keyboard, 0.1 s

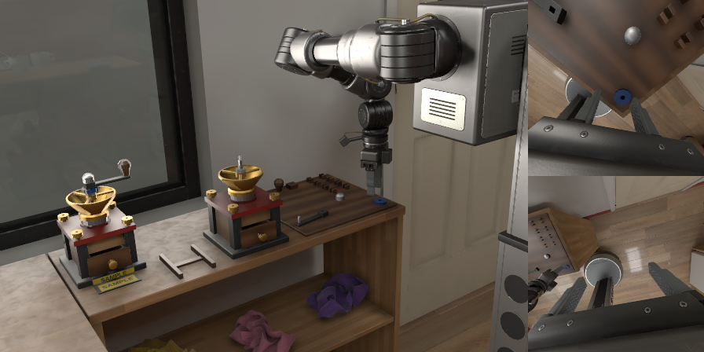R 531 307 1769, 0 100 0, 85 0 52, 110. L 277 613 1531, 0 100 0, 45 0 89, 52. Base. Camera 674, -2 35 94, 100 5 0

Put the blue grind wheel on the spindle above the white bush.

L> d5 f3 w2
